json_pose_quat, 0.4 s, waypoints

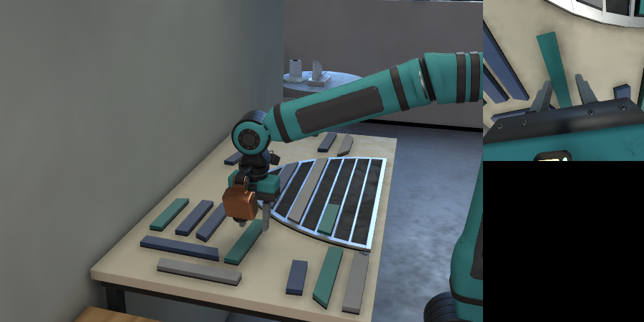R 529 86 850, 0 -1 -100, -100 -8 0, 46. Camera 70 1096 1449, 41 -84 -37, -90 -44 -1
{"arm": {"position": [0.529, 0.086, 0.850], "rotation": [0.005, 0.736, -0.677, 0.003], "gripper": 0.046}}

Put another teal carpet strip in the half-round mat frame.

{"arm": {"position": [0.542, 0.101, 0.836], "rotation": [0.002, 0.735, -0.678, 0.000]}}
